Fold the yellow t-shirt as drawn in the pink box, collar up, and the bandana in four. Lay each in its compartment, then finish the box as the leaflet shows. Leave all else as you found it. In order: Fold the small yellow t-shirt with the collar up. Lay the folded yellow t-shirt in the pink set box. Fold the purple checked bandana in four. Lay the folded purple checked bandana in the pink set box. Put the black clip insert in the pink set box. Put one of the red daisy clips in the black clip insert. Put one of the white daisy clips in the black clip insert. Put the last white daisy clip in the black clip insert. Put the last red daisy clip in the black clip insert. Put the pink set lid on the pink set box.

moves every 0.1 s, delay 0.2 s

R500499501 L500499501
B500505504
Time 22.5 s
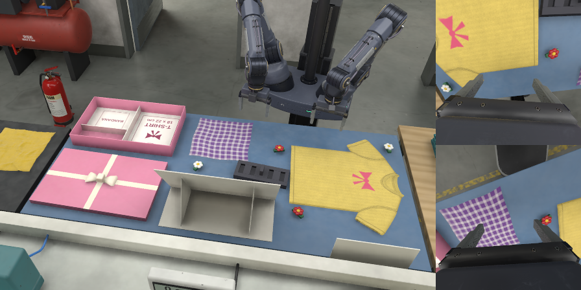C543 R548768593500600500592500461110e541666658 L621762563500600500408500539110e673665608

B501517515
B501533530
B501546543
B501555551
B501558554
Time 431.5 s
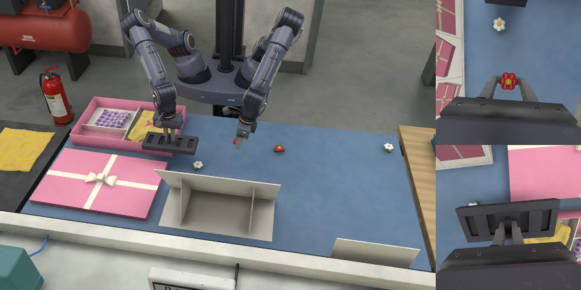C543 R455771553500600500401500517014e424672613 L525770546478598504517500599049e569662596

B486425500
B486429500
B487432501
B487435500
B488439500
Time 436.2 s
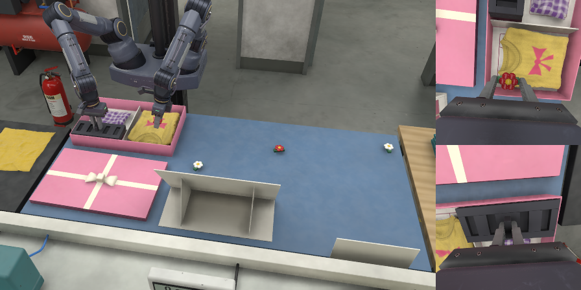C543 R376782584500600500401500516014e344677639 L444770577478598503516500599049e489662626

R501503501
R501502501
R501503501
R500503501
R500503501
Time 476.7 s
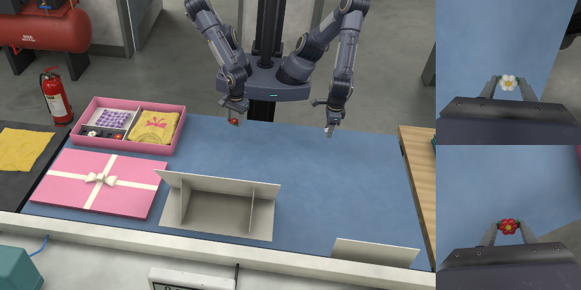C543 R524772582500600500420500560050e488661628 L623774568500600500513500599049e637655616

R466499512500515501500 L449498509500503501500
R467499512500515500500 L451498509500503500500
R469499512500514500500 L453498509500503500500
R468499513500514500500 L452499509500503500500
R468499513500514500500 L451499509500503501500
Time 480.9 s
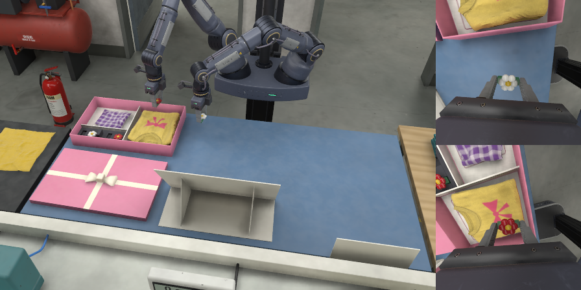C543 R439771615500600500535500594050e467655660 L490772589500600500536500593049e556681615

B501452511
B501445512
B501440513
B502434515
B502432515
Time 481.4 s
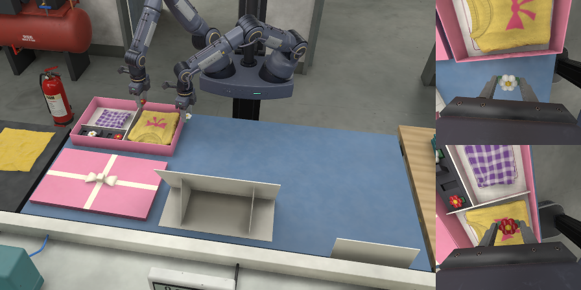C543 R419771614500600500532500595050e447655660 L471773590500600500533500594049e537681617

B502428516
B501428516
B502425517
B502424517
B502427516
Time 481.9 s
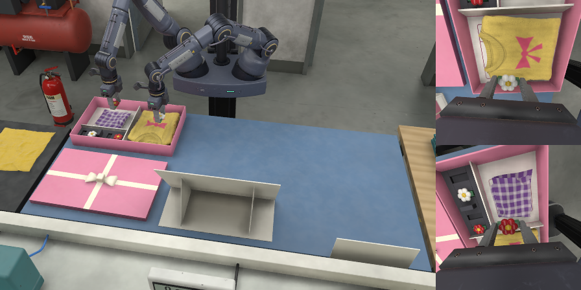C543 R389771610500600500527500596050e414655658 L442773589500600500528500596049e506680620

B502430516
B502432515
B501437514
B501442513
B501449511
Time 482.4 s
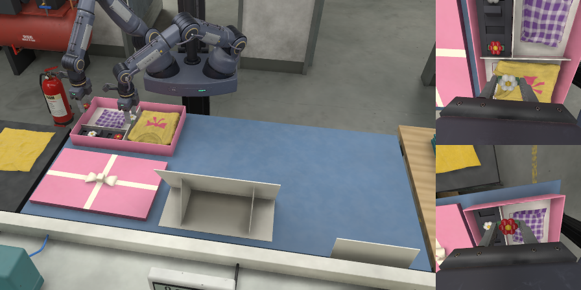C543 R356771605500600500521500598050e379655654 L411772587500600500522500597049e474680621

B501456510
B501463508
B501471507
B500479504
B500488503
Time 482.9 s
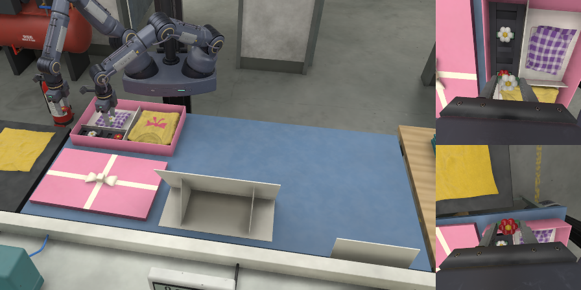C543 R335771600500600500518500598050e355655650 L390773584500600500519500598049e451680621

hold
hold
hold
hold
hold
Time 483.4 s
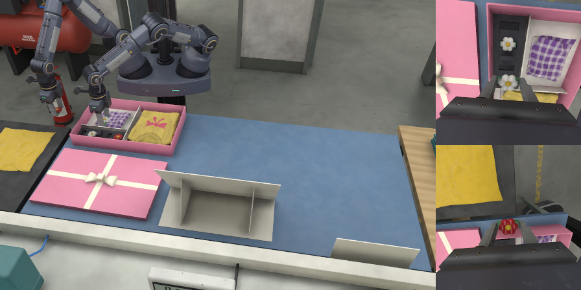C543 R330771599500600500517500599050e350655649 L385772584500600500518500598049e446680621

L500503500
L500506499500499500500
L499511498
L498515497500499500500
L499518498
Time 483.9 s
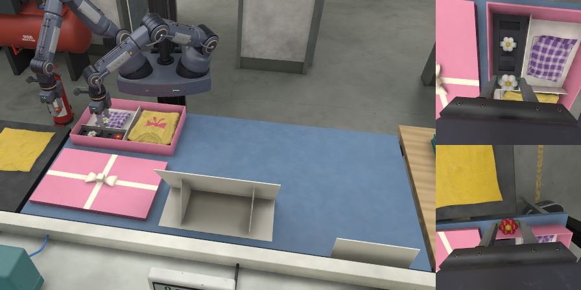C543 R330771599500600500517500599050e350655649 L385774583500600500517500598049e445681621

L500518499
L501518501
L501517501
L501514501
L501509500
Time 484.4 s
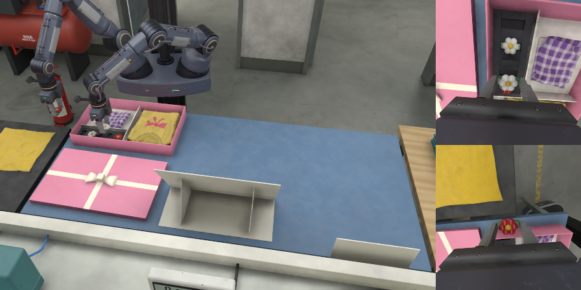C543 R330771599500600500517500599050e350655649 L384783582500600500517500599049e443687619

L501505501
hold
hold
hold
L501500501
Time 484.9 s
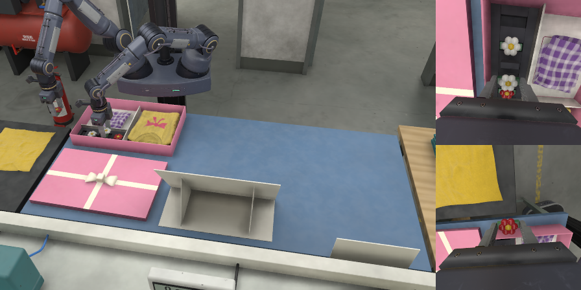C543 R330771599500600500517500599050e350655649 L384788582500600500516500599049e442690618

L502502501
L502505501
L502506501
L501505501
L501504501
L501504501
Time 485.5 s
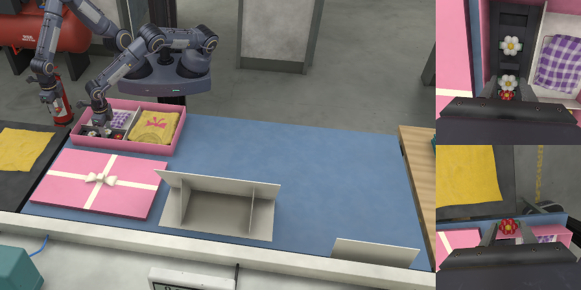C543 R330771599500600500517500599050e350655649 L384789582500600500517500599049e442691618

L501503501
L501503501
L501503501
L501503501
L501502501
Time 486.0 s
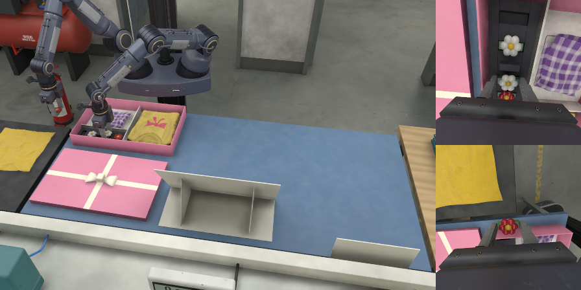C543 R330771599500600500517500599050e350655649 L384792582500600500516500599049e441692618

L501502501
L501503501
L501503501
L501503500
L501502500
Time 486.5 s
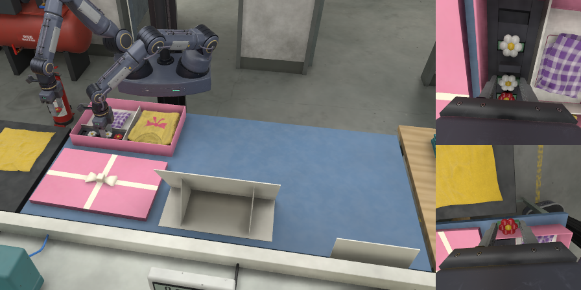C543 R330771599500600500517500599050e350655649 L384794582500600500516500599049e441693617

L501503501
L501503501
L501499501
hold
hold
hold
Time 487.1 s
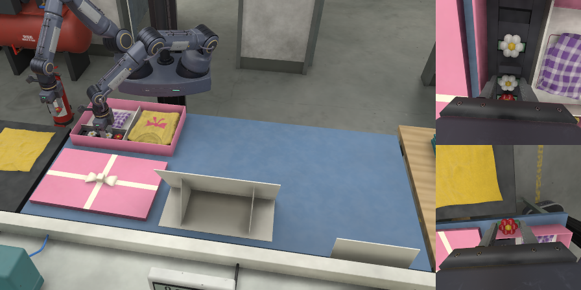C543 R330771599500600500517500599050e350655649 L384795582500600500516500599049e441694617

hold
hold
L501499501500500500510
L501499501500499500506
hold
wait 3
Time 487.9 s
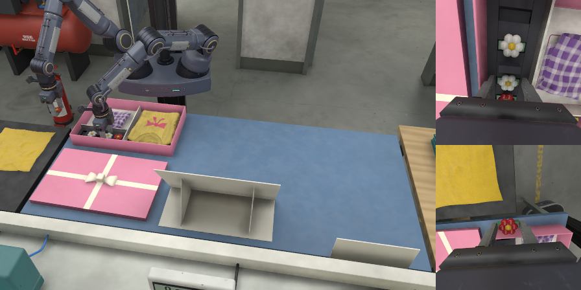C543 R330771599500600500517500599050e350655649 L384795582501600500516500599059e441694617

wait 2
L501490501500501501500
L501479501
L502469501
L504465502500501500500
R502499500 L511464501
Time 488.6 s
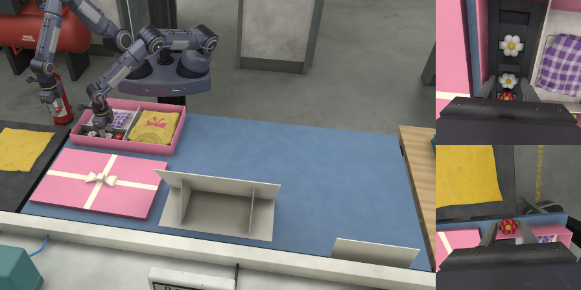C543 R330771599500600500517500599050e350655649 L384791582500600500516500599055e442691617

R504499500 L520467501
R506499499 L533472502
R508499498 L543475502
R510499496 L547482503
R511499496 L546488503
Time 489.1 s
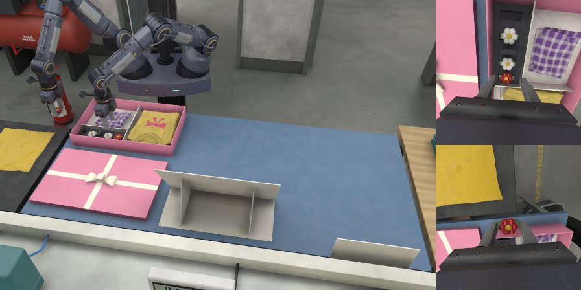C543 R331771598500600500517500599050e350655649 L392775582500600500517500598055e450678619

R512499496 L545492504
R513500495 L545493504500499500500
R515501494 L545494504
R517502493 L546495504500498500500
R518502493 L546496505500498500500
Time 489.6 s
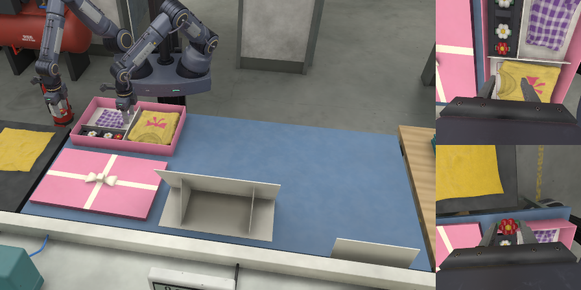C543 R336771596500600500517500599050e351655647 L415768584499600500517500599055e468665621

R518502493 L547496505500497499500
R517502494 L546497506500497499500
R516502494 L546497506500497500500
R515502495 L546498507500498500500
R513502496 L547498507500498500500
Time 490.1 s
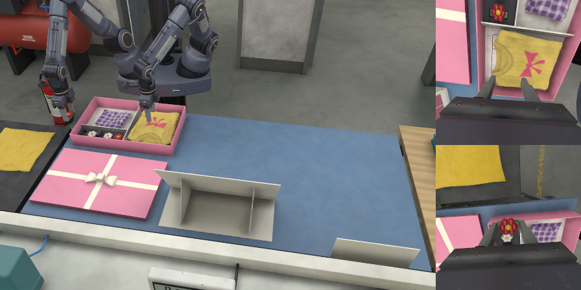C543 R345773592500600500517500599050e353655644 L438766586500600500513500599055e484657626

R511503497 L546499507500497500500
R509503498 L545499507500497500500
R508503498 L545500508500497500500
R507503498 L545500509500497499500
R507503498 L546500509500496499500
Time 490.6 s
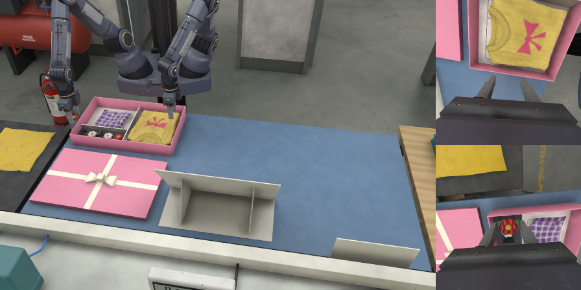C543 R351774589500600500517500599050e354656640 L461766589499600500508501600055e498652632

R506504498 L544499509500496500500
R506504498 L545499510500496500500
R505504499 L544499511500496500500
R504504500 L542499510500495500500
R503504500 L539500510500495500500
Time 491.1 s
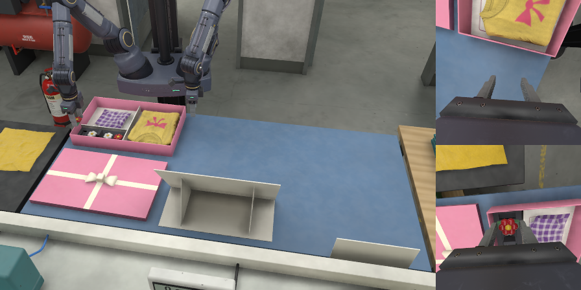C543 R354777588500600500517500599050e354657638 L484766593499600500502500600055e511650640

R502503500 L533500509500496499500
R501502500 L525500507
R500501501 L512499504500499500500
L505499502
hold
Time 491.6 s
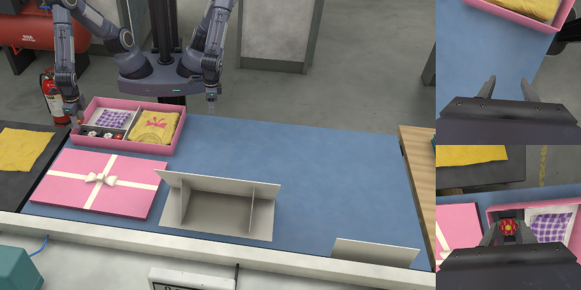C543 R355779587500600500517500599050e354658636 L502766597500600499495501600055e518649648

hold
L500500501
hold
hold
R500499501
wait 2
R500501501
R500503500
R500505500
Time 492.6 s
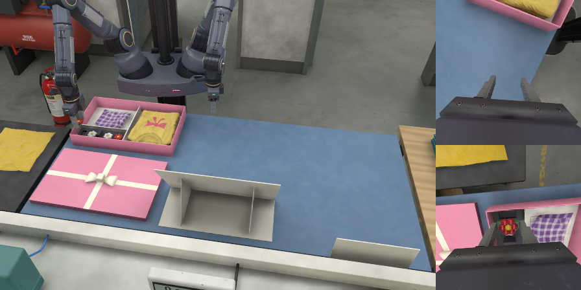C543 R355779588500600500517500599050e354658636 L503766598499600500495500600055e518649648

R501505499
R501505499
R501505500
R500505500
R500505501
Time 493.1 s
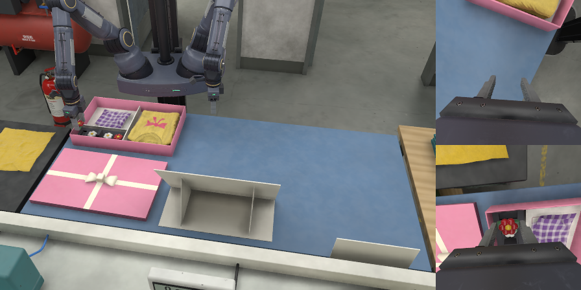C543 R355782587500600500517500599050e354660634 L503766598499600500495500600055e518649648

R500505501
R500506501
R500505501
R500505501
R501505501
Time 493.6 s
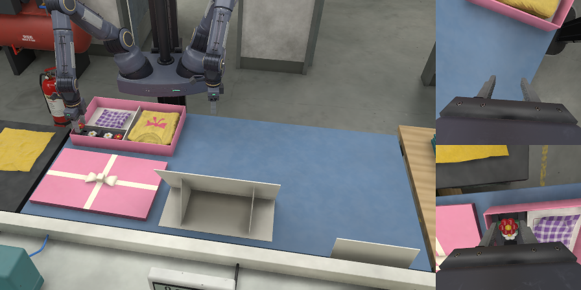C543 R355785587500600500517500599050e354661631 L503766598499600500495500600055e518649648

R501506501
R500505501
R500505501
R500505501
R500506501
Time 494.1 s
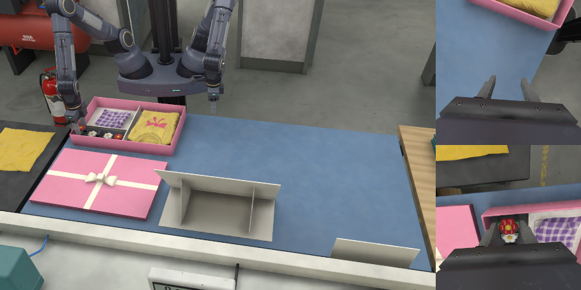C543 R355788587500600500517500599050e354663629 L503766598499600500495500600055e518649648

R500506500
R500505500
R501505501
R501505501
R500504501
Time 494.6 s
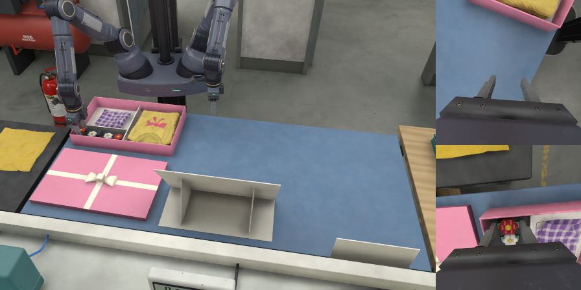C543 R355791587500600500517500599050e353665627 L503766598499600500495500600055e518649648

R500503501
R500502501
R500503501
R500503501
R500503501
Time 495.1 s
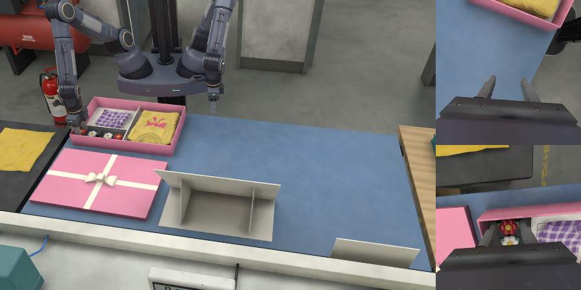C543 R355793587500600500517500599050e353666626 L503766598499600500495500600055e518649648

R500503501
R500503501
R500503501
R500499501
hold
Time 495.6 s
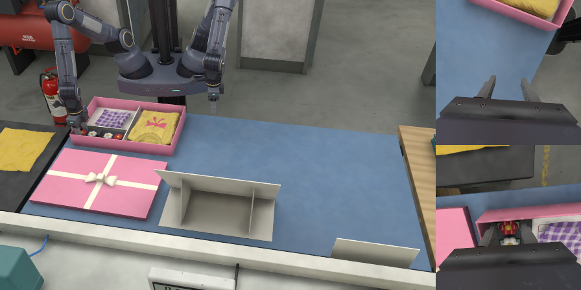C543 R355795587500600500517500599050e353667625 L503766598499600500495500600055e518649648

hold
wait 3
R500499501500500500510
R500499501499500500506
hold
R500500501500500500500
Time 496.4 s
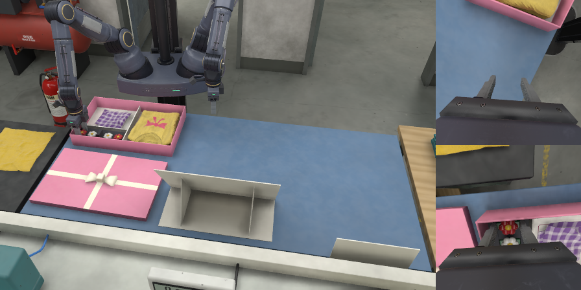C543 R355795587500600500517500599050e353667625 L503766598499600500495500600055e518649648

hold
hold
hold
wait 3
R501491501
R501482501
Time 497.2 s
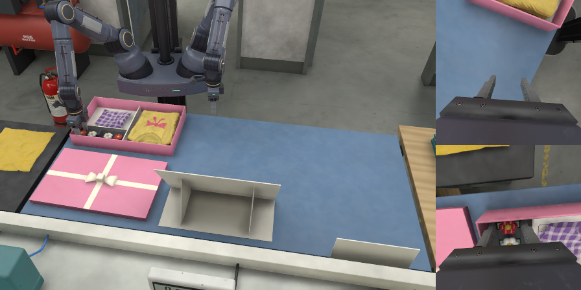C543 R355795587500600500517500599055e353667625 L503766598499600500495500600055e518649648

R501472501
R501466500
R503465496
R506466490
R512471480
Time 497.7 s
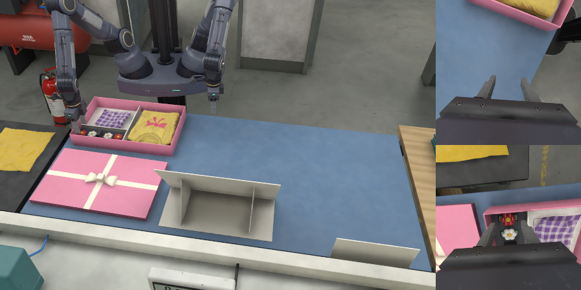C543 R355783587500600500517500599056e354661631 L503766598499600500495500600055e518649648

R517476471
R519486468
R519494468
R519499468
R520500467499501500500
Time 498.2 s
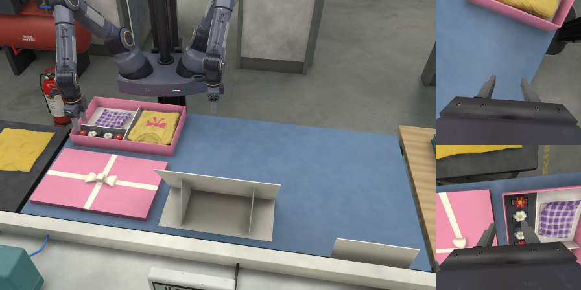C543 R362772574500600500517500599056e357659632 L503766597499600500495500600055e518649648

R521500466
R520500466
R521500465
R521501465500501500500
R521501464
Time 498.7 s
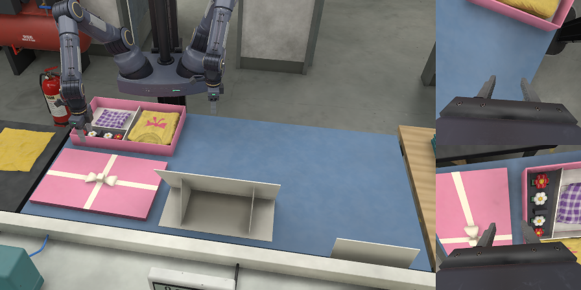C543 R372772557500600500518500598056e362665620 L503766598499600500495500600055e518649648

R520501465
R520501465
R519501466
R519503465
R517505467
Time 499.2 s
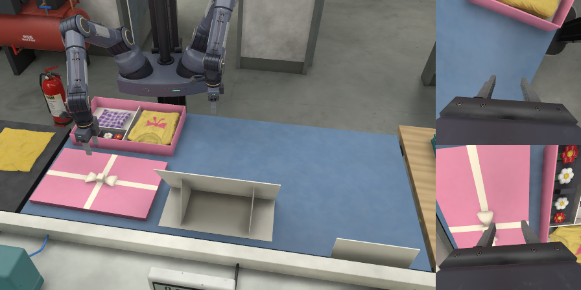C543 R383773538500600500518500598056e370676608 L503766598499600500495500600055e518649648

R515510470
R513514472
R511515477
R508511483
R504505492
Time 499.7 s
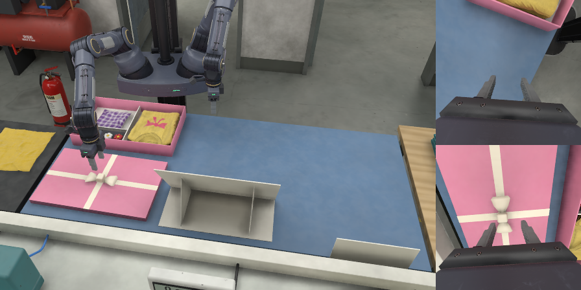C543 R391778522500600500518500598056e379692597 L503766598499600500495500600055e518649648

hold
R500499501
hold
R500500501
R499503501500501500500
R497507501500501500496
R495511500
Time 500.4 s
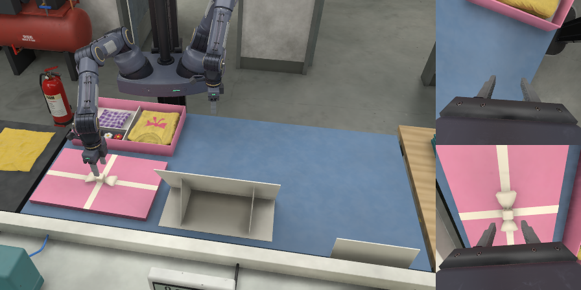C543 R392780518500600500518500598056e382699594 L503766598499600500495500600055e518649648

R495514500500500500495
R497517500
R498519501
R499519501500500500495
R499517502
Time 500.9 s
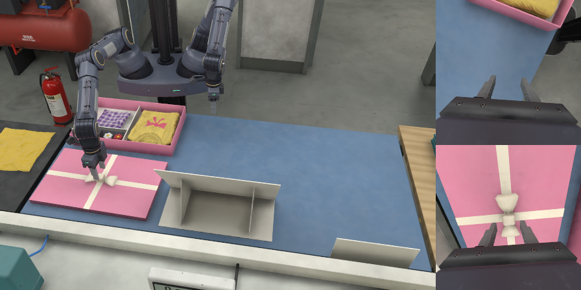C543 R391786518500600500519500598051e382703592 L503766598499600500495500600055e518649648

R500514501
R500510501
hold
hold
R500499501
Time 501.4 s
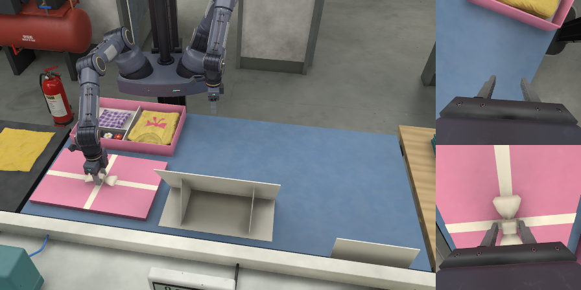C543 R391795518500600500519500598046e382708591 L503766598499600500495500600055e518649648

hold
R500499501499500500492
hold
hold
R500499501500500500492
hold
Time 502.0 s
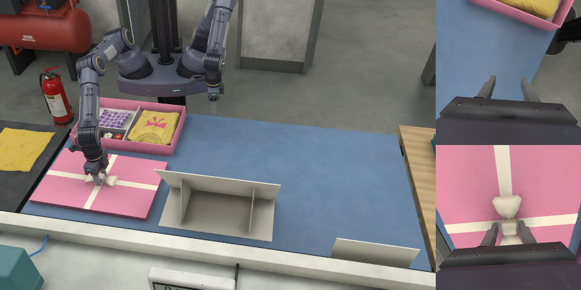C543 R391795518500600500519500598040e382708591 L503766598499600500495500600055e518649648

R500500501500500500492
hold
hold
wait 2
R500494501
R500488502
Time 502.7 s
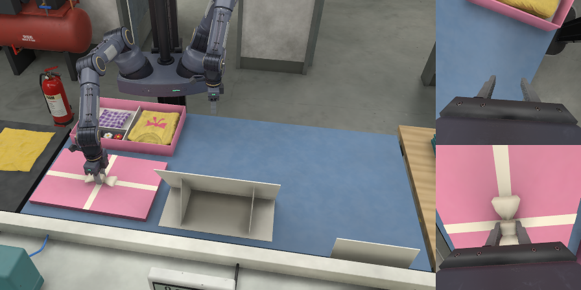C543 R391795518500600500519500598032e382708591 L503766598499600500495500600055e518649648

R500479502
R501474503
R501470503
R501471506
R501471509
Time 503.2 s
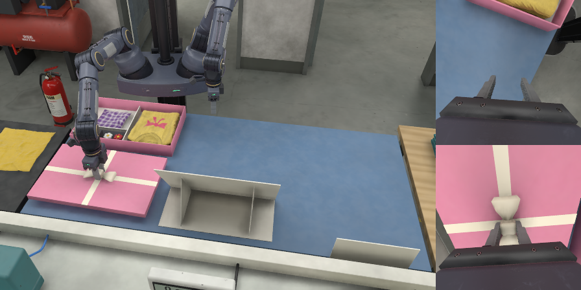C543 R391787518500600500519500598032e382703592 L503766598499600500495500600055e518649648

R501471512
R502475516
R503484519
R504491521
R504495523
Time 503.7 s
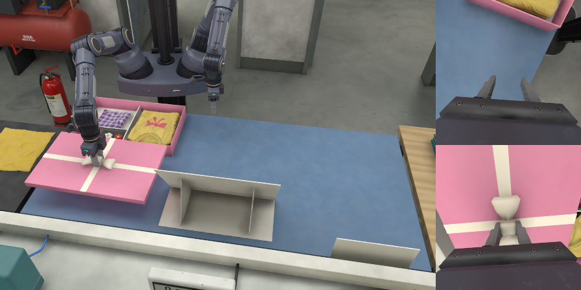C543 R392774524500600500519500598032e380691597 L503766598499600500495500600055e518649648

R504497525
R505497527
R506497529501499499500
R506497530
R506498531500499500500
